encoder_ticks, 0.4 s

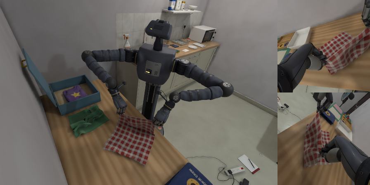R joints 94 53 -108 119 81 -39 6, 461 -112 980, 0 0 -100, 47 88 0, 0, tips 13 46 123, 22 51 126, 3 49 127, -12 47 122, -28 49 109. L joints 92 58 -109 129 46 -49 81, 460 131 980, -5 -25 -97, -98 21 0, 0, tips 15 -43 124, 22 -51 126, 5 -47 125, -13 -46 122, -28 -49 109. Torso joints 741. Base. Camera 1068 160 1690, -76 -20 -62, -32 94 9
3123,2651,819,3399,2975,1604,2115,0,13,46,123,22,51,126,3,49,127,-12,47,122,-28,49,109,3100,2708,806,3518,2574,1485,2975,0,15,-43,124,22,-51,126,5,-47,125,-13,-46,122,-28,-49,109,741,0,0,2048

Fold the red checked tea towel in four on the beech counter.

3124,2647,822,3392,2982,1600,2111,0,21,83,98,18,24,112,5,34,117,-12,47,122,-28,49,109,3103,2707,808,3514,2582,1485,2969,1,21,-84,98,18,-24,111,5,-35,118,-13,-47,122,-28,-50,109,741,0,0,2048
